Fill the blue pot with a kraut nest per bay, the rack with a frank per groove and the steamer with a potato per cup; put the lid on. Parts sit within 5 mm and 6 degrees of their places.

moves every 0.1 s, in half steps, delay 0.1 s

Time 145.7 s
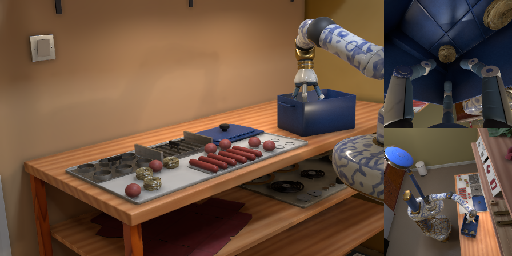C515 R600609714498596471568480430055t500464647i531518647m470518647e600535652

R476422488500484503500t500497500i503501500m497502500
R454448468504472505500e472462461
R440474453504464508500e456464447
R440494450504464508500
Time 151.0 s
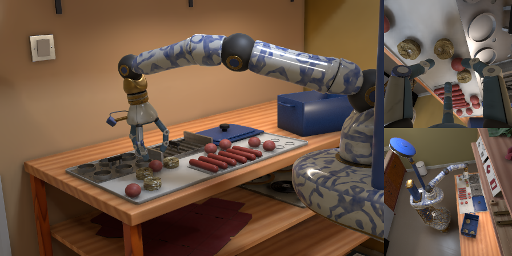C515 R464612601514599502518496598061t500462647i534519647m467520647e528539567

B500507500
hold
hold
hold
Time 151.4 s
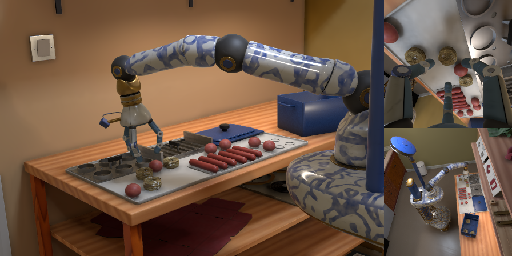C515 R460612597514599501518496598061t500462647i534519647m467520647e525539564

R500514497
R500530497
R500546497
R500554497t500503500i497499500m503498500
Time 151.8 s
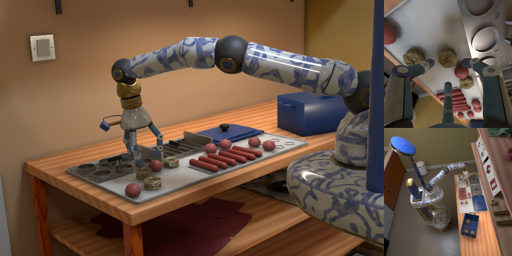C515 R460615597514599501518496598061t500462647i534519647m467520647e524541564

R501544498t500505500i495497500m505497500
R500530500t500505500i495497500
R500514500t500505500i495497500m505497500
Rt500505500i495497500m505497500
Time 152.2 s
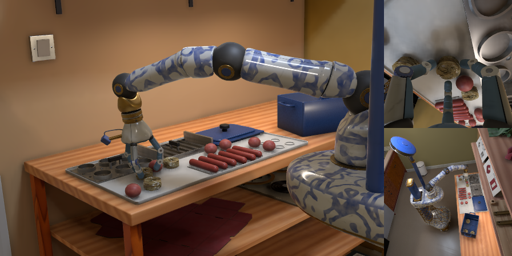C515 R459624596514599501518496598052t500466647i530517647m471517647e523545564

Rt500505500i495497500m505497500
Rt500502499i496498499m503498499
Rt500503499i496498498m503498498
hold
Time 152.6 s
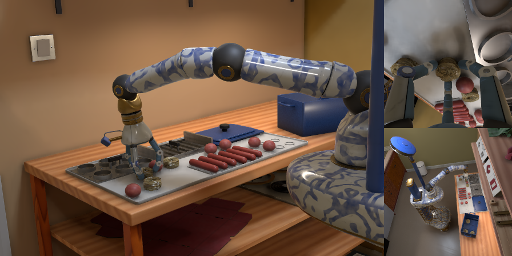C515 R459625596514599501518496598047t500468647i528516647m473516647e523545563

Rt500503499
hold
R502496501
R502480501500498500500
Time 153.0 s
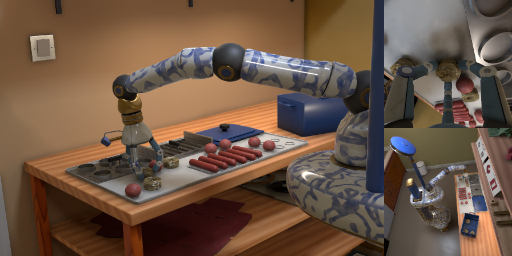C515 R459625596514599501518496598047t500468647i528516647m473516646e523545563

R504460505500496500500
R522446520499488502500
R543444540498478503500
R557456555498470503500
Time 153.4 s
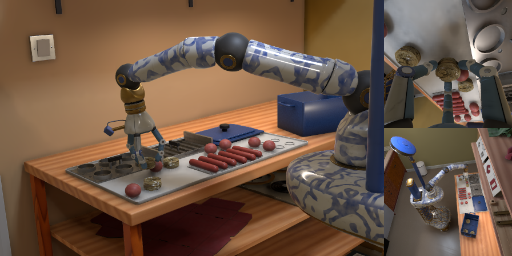C515 R463616600513599502511497599047t500468647i528516647m473516646e525538563

R562474561498466503500
R566482563499464504500
R568482563500464503500
R568482563500464503500
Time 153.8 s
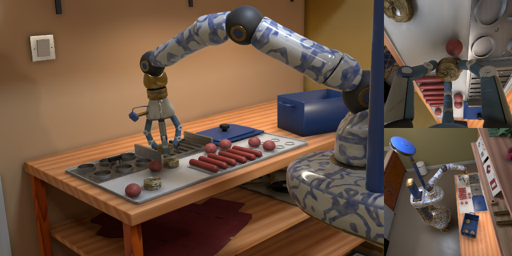C515 R475611611508600503488498599047t500468647i528516647m473516646e533523566

R566484563500464503500
R566482563500464503500
R566482563500464503500e536468525
R567484564502464501500
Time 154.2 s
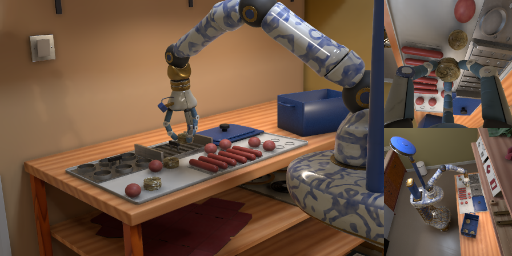C515 R491607627504600505458497591047t500468647i527516647m473516646e542512572

R566484563502464501500
R566482563502464501500
R566482563503464502500
R565484560503464502500
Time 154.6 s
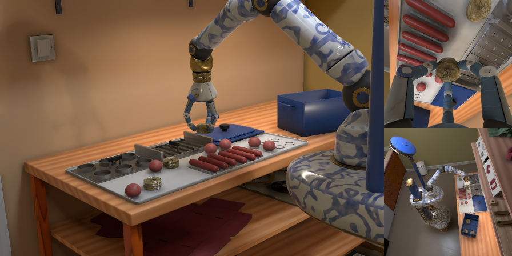C515 R506603641500600507435494576047t500468647i527516647m473516646e551506579

R567484561503462502500
R566484563503464502500
R567484564504464501500
R566484563504464501500
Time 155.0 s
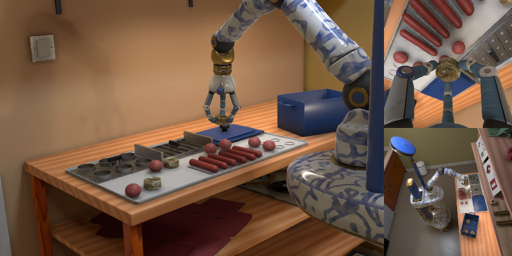C515 R520600655495599510416491554047t500468647i527516647m473516646e561503586

R564484562504464501500
R566484563504464501500
R565484560506464502500
R567484561506464502500
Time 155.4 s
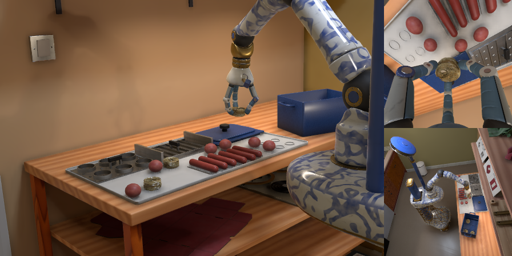C515 R535596669491599511405488529047t500468647i527516647m473516646e570502594

R567484564506464502500
R566484563507464500500e533512533
R564484562507464500500
R565486560507466500500
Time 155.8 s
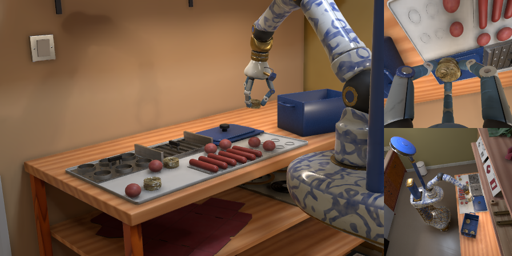C515 R549592683487598513401487501047t500468647i527516647m473516646e579503601

R567486564509464501500
R566488563509464501500
R564490562510466500500
R566494563510464500500
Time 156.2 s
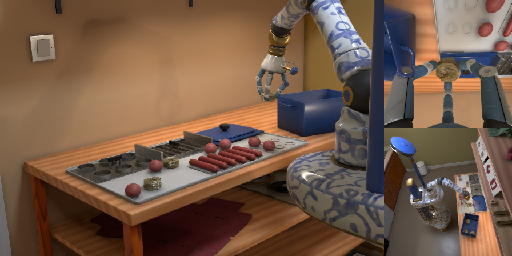C515 R562590695483597515404487476047t500468647i527516647m473516646e588508609

R564496562510464500500
R564498559510466500500
R559500556510470500500
R545500544507476500500
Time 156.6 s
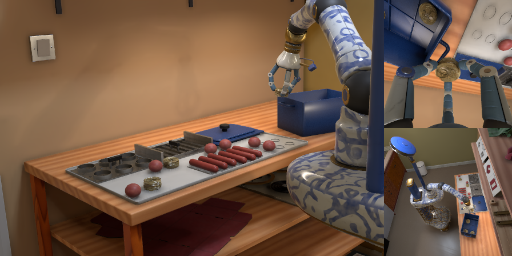C515 R576589709479596516414490451047t500468647i527516647m473516646e597517619

R529500528506484499500
R515500513
hold
R500500500502500501500
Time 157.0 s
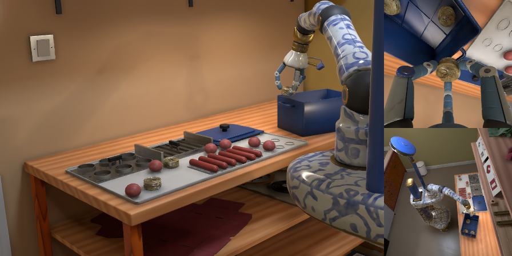C515 R584589716477596518421492440047t500468647i527516647m473516646e602525624

hold
R500498500
B500499500
Ri497497499 B500493500
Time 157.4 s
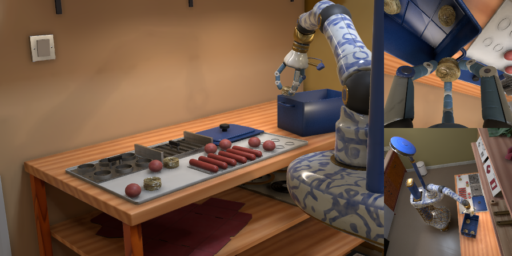C515 R584589716477596518421492439047t500468647i527516647m473516646e602525624

B500481500
B500470500
B500465500
R500500500 B499466499
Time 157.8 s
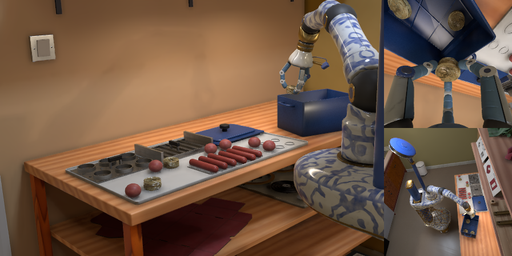C515 R591589723477596518421492440047t500468647i528515647m473516646e608525629

B499472499
B500483500
hold
hold
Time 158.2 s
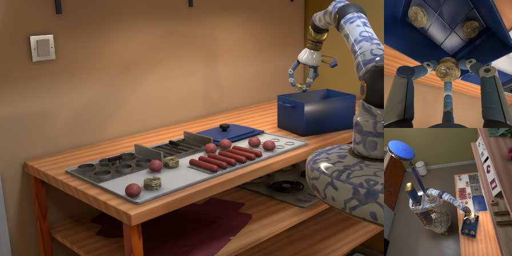C515 R599589730477596518421492440047t500468647i528515647m473516646e617525637

hold
hold
hold
hold
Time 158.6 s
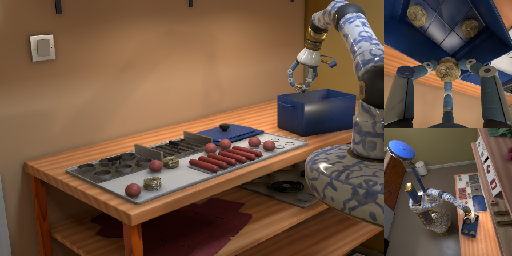C515 R598589729477596518421492440047t500468647i528515647m473516646e616525637

R494514501
R488534504
R483560503
R484578501
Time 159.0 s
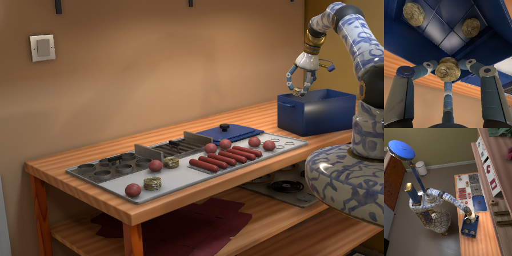C515 R596594730477596518421492440047t500468647i528515647m473516646e616526638

R486592502
R488594504
R489584502
R492568501500500500500
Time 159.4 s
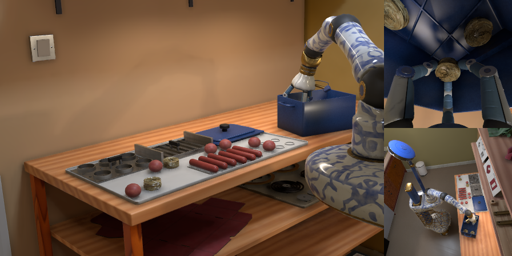C515 R593614730477596518421492440047t500468647i528515647m473516646e615533641

R494548501
R497532500t500502499i497499499m502499500
Rt500501500i499500500m501500500
R500502500t500499500i501500500m499500500
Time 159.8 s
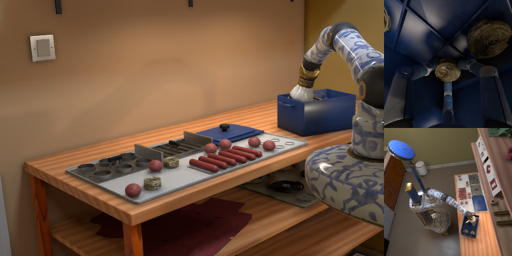C515 R592624731477596518421492440048t500468647i528515647m473516647e614539643

Ri501500500m499501500
R500500500t500498500i502501500m498501500
Rt500497500i502501500m498501500
Ri502501500
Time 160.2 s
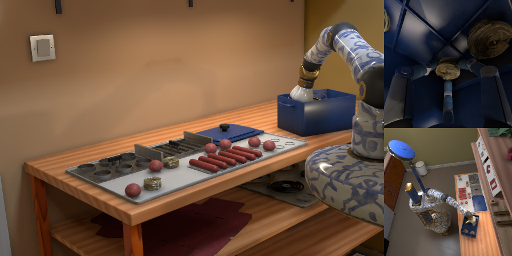C515 R592624731477596518421492440051t500466647i530516647m471517647e614539643

Rt500499500i501501500
Rm499500500
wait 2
R500478500
R503454500
R507426497
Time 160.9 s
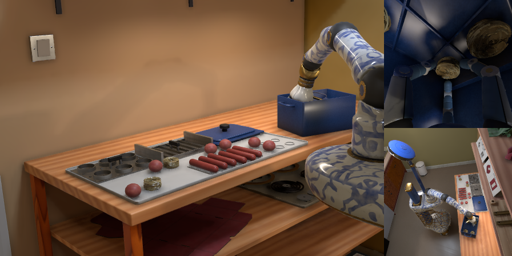C515 R592622731477596518421492440055t500464647i531517647m470517647e614538643

R511406495
R511392491
R505394482498502499500t500498500i502502500m498502500
R480422459496510499500t500497500i503502500m497502500
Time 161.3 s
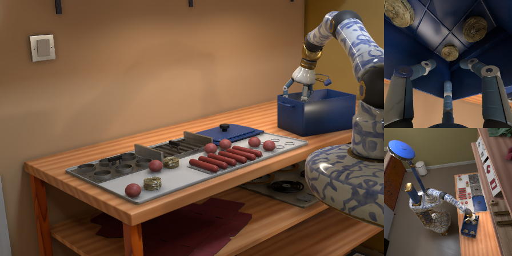C515 R594603730477596518421492440055t500464647i531517647m470517647e615528639

R454450433493516500500m497502500
R439478420493520500500
R432496416491522499500
R429504413491522499500e453448445
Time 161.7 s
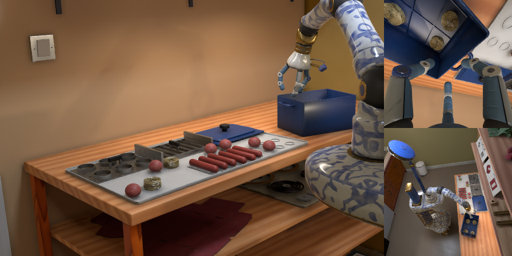C515 R585591717479596517414490449061t500462647i533519647m467519647e611512628

R429504413491522499500
R429504416491522499500
R431508417494522498500
R429510416494522498500
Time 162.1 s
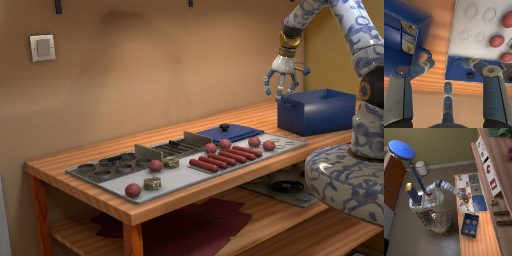C515 R570592697483597515407489465061t500462647i534519647m466519647e601502616

R428510415492520497500
R429512416492520497500
R429512416493522500500
R430512415494522498500
